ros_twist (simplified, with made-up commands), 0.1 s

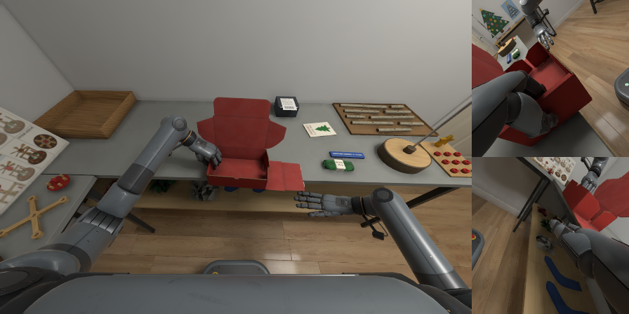R 345 -334 721, 6 22 -97, 34 91 23, 28, tips 59 103 74, 33 142 97, 6 153 101, -22 145 97. L 514 110 822, -2 -7 -100, 17 98 -7, 3, tips 17 -43 122, 25 -63 125, 6 -63 123, -14 -62 120. Base. Head 0 52. Camera 123 0 1370, 62 0 -78, 0 -100 0

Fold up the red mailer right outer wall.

right_twist: {linear: {x: 0.056, y: -0.002, z: 0.121}, angular: {x: 0.03, y: -0.02, z: 0.10}}
right_gripper: {position: 0.028}
right_thumb: {thumb_x: 0.000, thumb_y: 0.000, thumb_z: 0.000}
right_index: {index_x: 0.000, index_y: 0.000, index_z: 0.000}
right_middle: {middle_x: 0.000, middle_y: 0.000, middle_z: 0.000}
right_ring: {ring_x: 0.000, ring_y: 0.000, ring_z: 0.000}
left_twist: {linear: {x: 0.000, y: 0.000, z: 0.000}, angular: {x: 0.00, y: 0.00, z: 0.00}}
left_gripper: {position: 0.000}
left_thumb: {thumb_x: 0.000, thumb_y: 0.000, thumb_z: 0.000}
left_index: {index_x: 0.000, index_y: 0.000, index_z: 0.000}
left_middle: {middle_x: 0.000, middle_y: 0.000, middle_z: 0.000}
left_ring: {ring_x: 0.000, ring_y: 0.000, ring_z: 0.000}
cmd_vel: {linear: {x: 0.000, y: 0.000}, angular: {z: 0.00}}
head: {pan: 0.00, tilt: 0.00}
